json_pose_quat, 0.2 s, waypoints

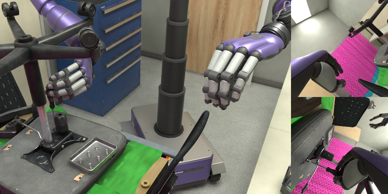R 436 -723 915, 33 -92 -22, 94 32 8, 26, tips 27 55 217, 37 106 219, 7 109 219, -22 103 212, -48 107 191. L 952 -256 1123, 31 -46 -83, -19 83 -53, 30, tips 26 -54 218, 37 -110 219, 7 -110 219, -22 -111 213, -48 -115 191. Camera 1647 -705 1605, -81 26 -52, 29 96 2
{"right": {"position": [0.436, -0.723, 0.915], "rotation": [0.523, 0.475, 0.621, -0.339], "gripper": 0.026, "thumb": [0.027, 0.055, 0.217], "index": [0.037, 0.106, 0.219], "middle": [0.007, 0.109, 0.219], "ring": [-0.022, 0.103, 0.212], "little": [-0.048, 0.107, 0.191]}, "left": {"position": [0.952, -0.256, 1.123], "rotation": [0.128, -0.137, 0.947, -0.259], "gripper": 0.030, "thumb": [0.026, -0.054, 0.218], "index": [0.037, -0.110, 0.219], "middle": [0.007, -0.110, 0.219], "ring": [-0.022, -0.111, 0.213], "little": [-0.048, -0.115, 0.191]}}

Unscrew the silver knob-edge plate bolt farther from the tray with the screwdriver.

{"right": {"position": [0.439, -0.721, 0.915], "rotation": [0.495, 0.525, 0.581, -0.375], "gripper": 0.012, "thumb": [0.030, 0.083, 0.208], "index": [0.036, 0.086, 0.212], "middle": [0.007, 0.105, 0.217], "ring": [-0.021, 0.100, 0.211]}, "left": {"index": [0.036, -0.110, 0.220]}}
